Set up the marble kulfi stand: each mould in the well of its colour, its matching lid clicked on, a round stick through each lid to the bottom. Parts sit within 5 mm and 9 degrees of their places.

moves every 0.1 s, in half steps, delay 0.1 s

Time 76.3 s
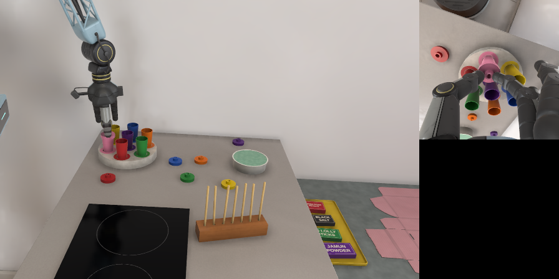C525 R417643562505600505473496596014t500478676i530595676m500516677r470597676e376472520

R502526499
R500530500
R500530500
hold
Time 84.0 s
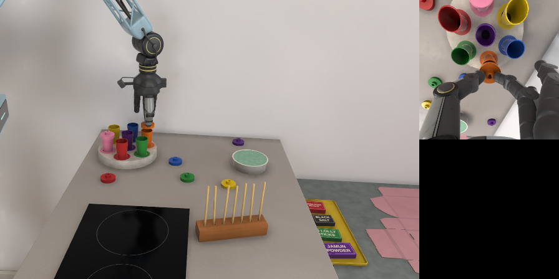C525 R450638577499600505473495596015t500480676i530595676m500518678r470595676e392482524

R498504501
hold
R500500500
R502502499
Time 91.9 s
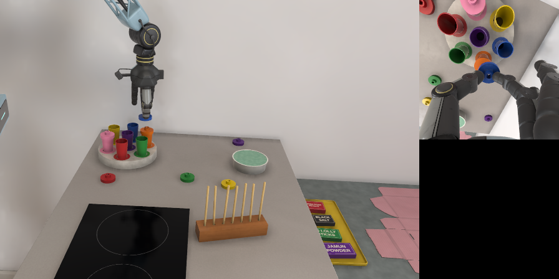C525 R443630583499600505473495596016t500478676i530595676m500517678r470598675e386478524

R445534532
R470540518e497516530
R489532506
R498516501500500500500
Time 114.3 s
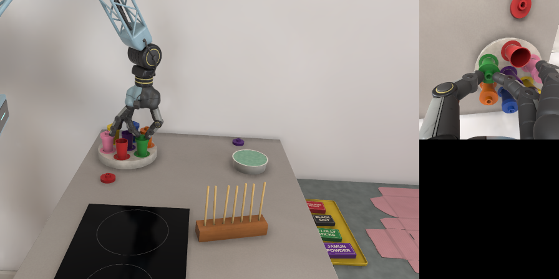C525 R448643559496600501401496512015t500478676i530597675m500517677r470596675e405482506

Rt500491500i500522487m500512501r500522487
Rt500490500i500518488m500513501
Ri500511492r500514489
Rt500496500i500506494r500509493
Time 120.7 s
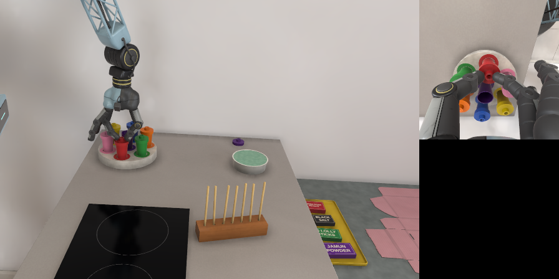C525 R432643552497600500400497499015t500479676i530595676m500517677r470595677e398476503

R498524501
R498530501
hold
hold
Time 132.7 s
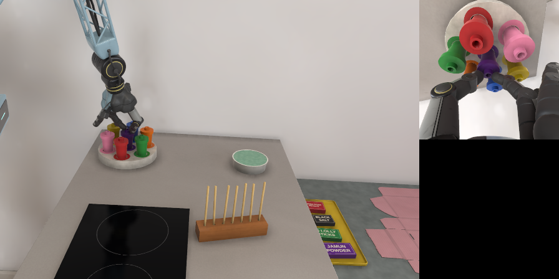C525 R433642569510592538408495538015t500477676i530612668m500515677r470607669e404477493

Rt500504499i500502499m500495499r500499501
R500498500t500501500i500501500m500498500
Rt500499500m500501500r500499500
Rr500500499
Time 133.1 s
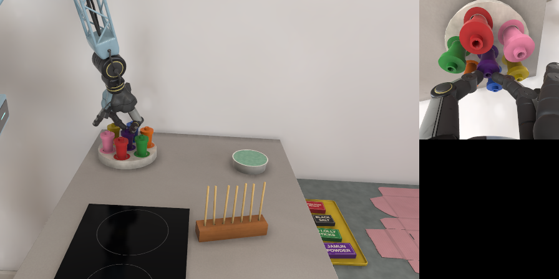C525 R433642569510592538408495538016t500476676i530612667m500515678r470606670e404477492

Rt500499500m500501500r500501499
Rt500498500m500502500
R500498500t500496500i500503498m500505500r500504498
R500494500i500508494m500508500r500509495
R500486500t500498500i500510492r500510493
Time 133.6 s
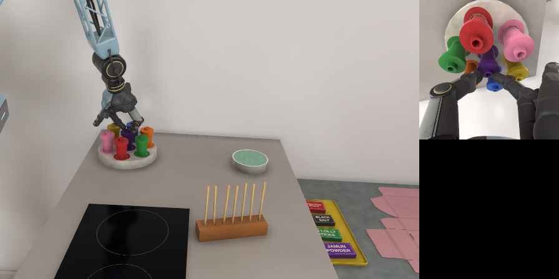C525 R433642569510592538408494538021t500474676i530612667m500519677r470609668e404477492

R501480497i500510492m500505501r500511492
R516476484498504501500i500505495r500509493
R536476469497508503500i500505495r500507495
R558478452495512504500r500504497e491490471
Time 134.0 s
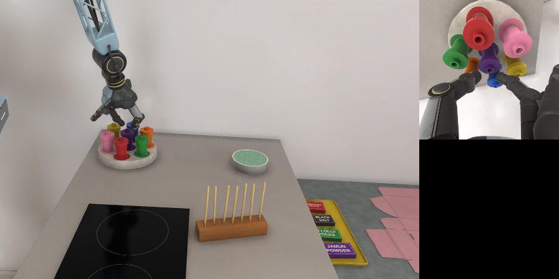C525 R435637567510592537408495540029t500473676i530621660m500525678r470622659e401474488

R576482435493514504500e493494473
R580486430493514504500e501498472
R582488429493516504500
R583490431493516504500i500501500
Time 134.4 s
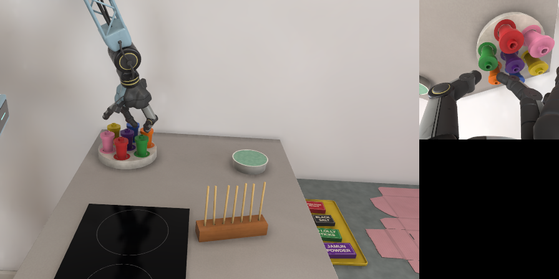C525 R451634553510594531413493549029t500472676i530624657m500525678r470625657e401474481

R581490432492516502500
R581490432493516504500
R580490430493516504500
R582490429493516504500
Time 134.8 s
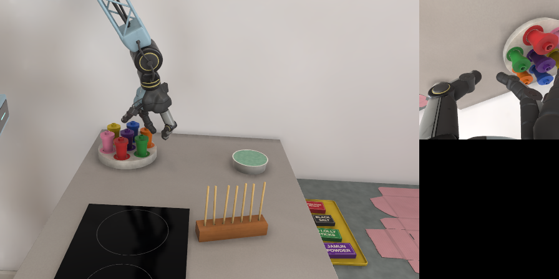C525 R469631538510596526420493559029t500472676i530625657m500525678r470625657e404475477

R581490432493516504500
R581490432493516504500
R581490432493516504500e525518498
R583490431494516506500e528520497
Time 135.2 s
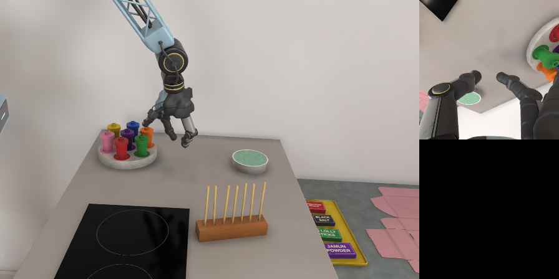C525 R487629522509598520428493569029t500472676i530625657m500525678r470625657e410479474

R581490432494516506500
R580492430493516504500
R582490429495516504500
R581488432496516506500
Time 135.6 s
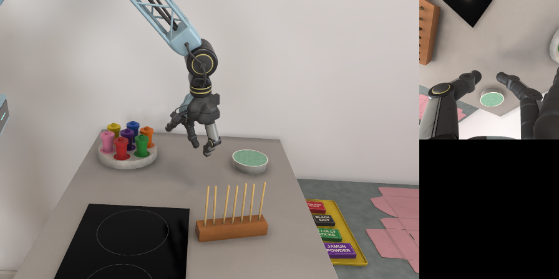C525 R505627507506599515437492577029t500472676i530625657m500525678r470625657e417485471

R580490430494516506500
R583492431496516506500
R583490431496516506500
R583490431496516506500
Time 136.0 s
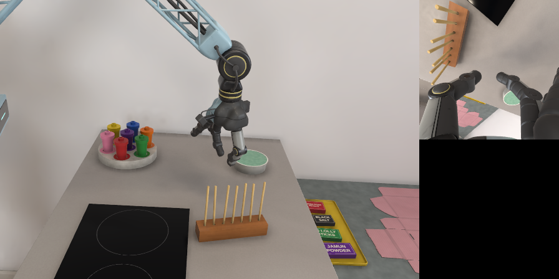C525 R523625491502599512448491585029t500472676i530625657m500525678r470625657e427494468

R580492434496514506500
R573496439496514506500e546556493
R562498446497512505500e541554495
R545504462499508503500
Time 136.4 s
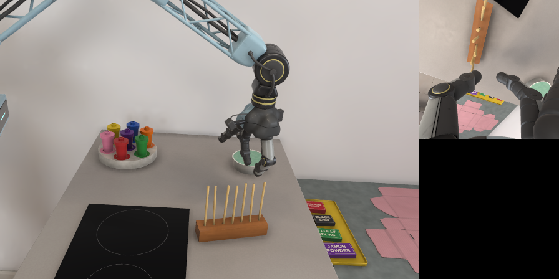C525 R540623477498600509458491590029t500472676i530625657m500525678r470625657e438507465

R526506477498506501500
R511504488
hold
hold
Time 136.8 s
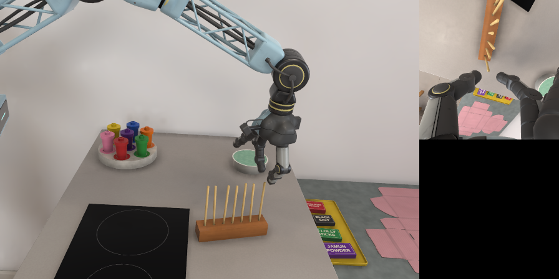C525 R545624472497600508461491592029t500472676i530625657m500525678r470625657e440511465

hold
R501520502t500502500m500498500
R499538503t500505500m500495500
R499544503m500494500
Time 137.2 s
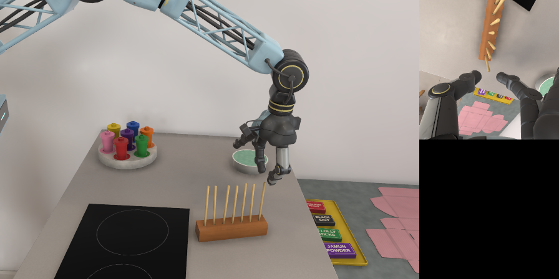C525 R545627472497600508461491592027t500473676i530625657m500524678r470625657e441512465

R500532500t500505500m500494500
R500522500t500505500m500494500
R500518500t500505500m500494500
R500512500t500505500m500494500
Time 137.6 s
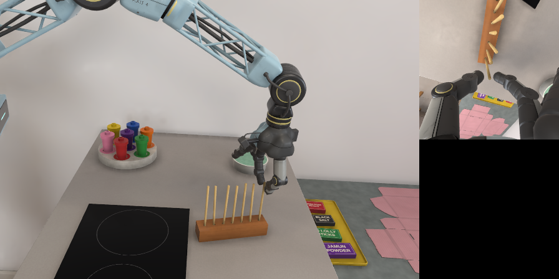C525 R545633473497600508461491592015t500479676i530625657m500517678r470625657e443515465

Rt500505500m500494500
Rt500505500m500494500
Rt500505500m500494500
R500498500498500501500t500502500m500499499
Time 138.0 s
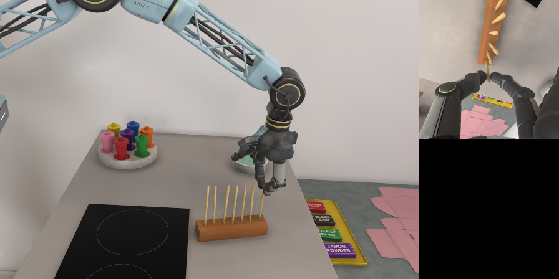C525 R545634473498600508461491592004t500484676i530625657m500511679r470625657e443515465

R500490500t500502499i500499501m500495497
R498478501500500500500t500505497i500496504m500490495r500496503
R498464501t500507496i500493506m500487494r500492507
R495454504t500507497i500492507m500488495r500492507
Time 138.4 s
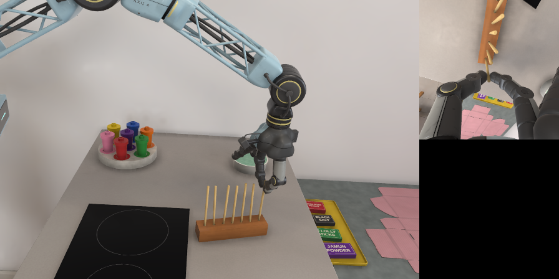C525 R545631473497600508461492592001t500485676i530623659m500510678r470622659e442513465

R478456524500502500500i500492506r500492506
R459462547500504500500i500492506r500492506
R441472565500504500500i500492506r500493505
R435480572501504502500i500492505r500492505
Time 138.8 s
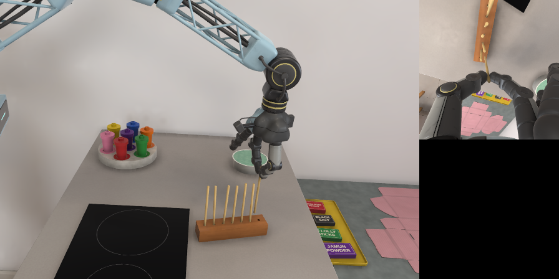C525 R539622480498600508463492592001t500485675i530613667m500509678r470613667e435503469

R433486572501506502500
R433486572502506499500r500494504
R432486575502506499500i500495503r500494503
R432486575i500493504e455458538
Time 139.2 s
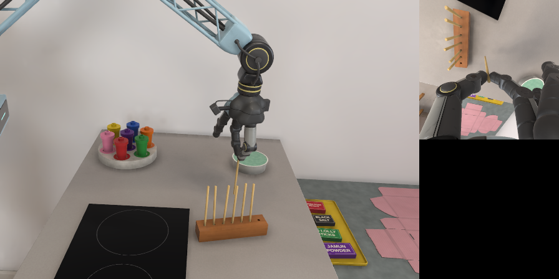C525 R524619496499600509467492594001t500485675i530606671m500509678r470605672e425492476

R432488575501504502500
R432486575501506502500r500496502
R433486572501506502500r500495502
R433486572500506500500
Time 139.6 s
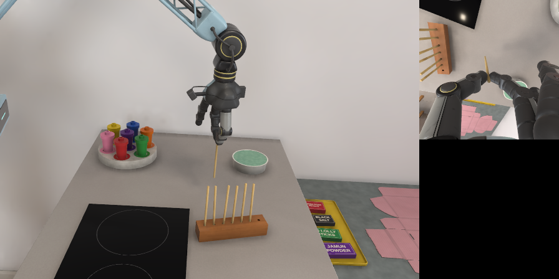C525 R509616512499600509470491595001t500485675i530599675m500509678r470599674e415484483

R434488574500504500500
R432486575503504501500
R433486572503506501500
R433488572
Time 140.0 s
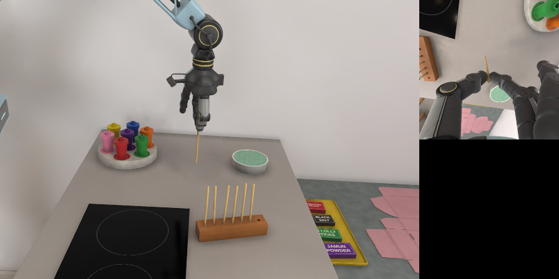C525 R494614529500600510474491596001t500485675i530599675m500509678r470595676e405477489

R432486577500504500500
R432486575500506500500
R431486573500506500500
R433488572503504501500
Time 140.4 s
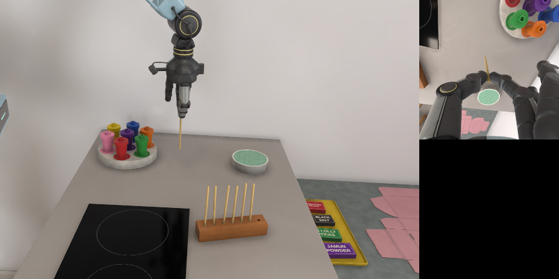C525 R479611545500600509478491597001t500485675i530599675m500509678r470595676e396473495

R434488574503504501500
R434488574500506500500
R432486575500506500500
R433490572503504501500e465492528
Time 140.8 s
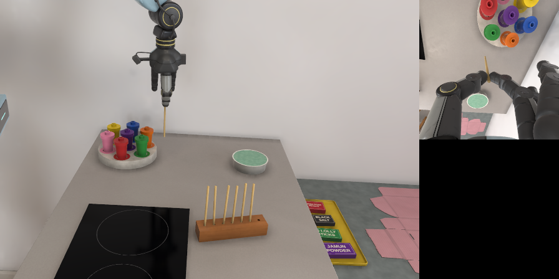C525 R464608561501600510482490598001t500485675i530599675m500509678r470595676e388470500

R441492565503504501500e469494527
R449494557500504500500e477496520
R463500541
R476506524
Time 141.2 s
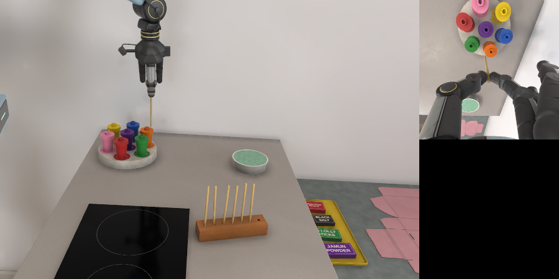C525 R452607575501599510485490598001t500485675i530599675m500509678r470595676e383469505

R489504512
hold
hold
R501500497
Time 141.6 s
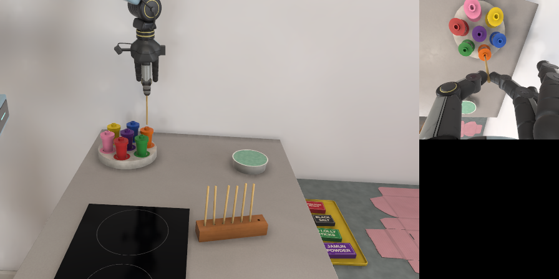C525 R450607577501599510485490598001t500485675i530599675m500509678r470595676e383469506

hold
R499500498500502500500
R499504498502502499500
R501510497503500501500
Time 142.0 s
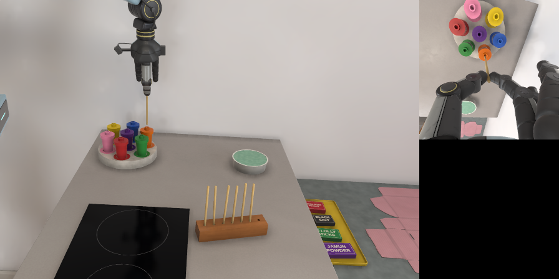C525 R450608577501599511486490598001t500485675i530599675m500509678r470596676e383469506

R501516497
R502518499
R498526501
R498538501
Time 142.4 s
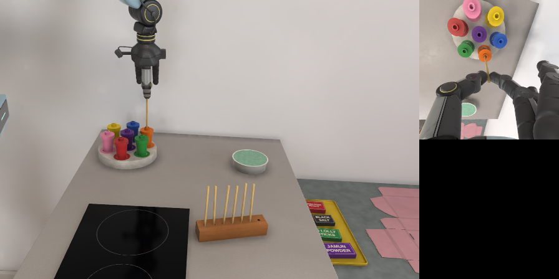C525 R450611577501599512486489598001t500485675i530599675m500509678r470596676e385471507

R500556500
R502568499
R499570498
R499560498
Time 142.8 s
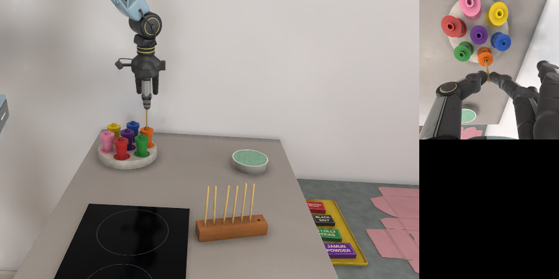C525 R450624577500599511486489598001t500485675i530599675m500509678r470595676e392476511

R499546498
R500530500
R500518500
hold
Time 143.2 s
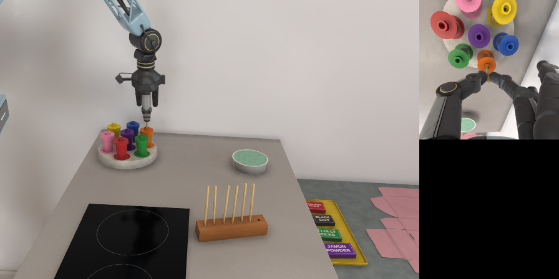C525 R450633577500599511486489598001t500485675i530599675m500509678r470595676e396479514

hold
Rt500505498i500499500m500492497r500499500
R500498500t500502499m500497499
Rt500499500i500501500m500501500r500501500
